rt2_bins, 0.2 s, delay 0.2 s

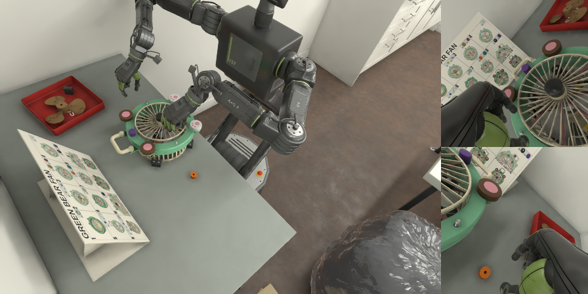R 442 -291 102, -2 0 -100, 100 0 -2, 24, tips 15 20 125, 15 74 125, 6 44 75, -10 40 66, -21 39 60. L 476 25 178, 0 2 -100, -90 43 1, 24, tips 15 -20 125, 15 -75 125, 6 -43 74, -10 -40 66, -21 -40 59. Base. Camera 921 536 962, -50 -35 -79, -68 72 12

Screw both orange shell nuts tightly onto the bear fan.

0 129 132 114 128 128 128 213 128 128 128 129 129 128 128 128 129 129 128 128 128 129 128 130 149 108 128 128 148 205 128 127 128 127 128 128 128 128 128 128 127 128 128 128 128 128 128 128
